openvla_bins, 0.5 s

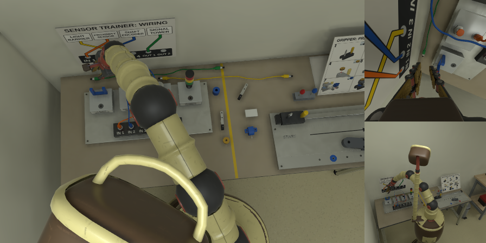R -338 -200 1402, -41 10 91, 38 92 6, 24. Camera 1485, 0 -26 -96

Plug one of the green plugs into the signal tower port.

110 128 192 97 119 190 46
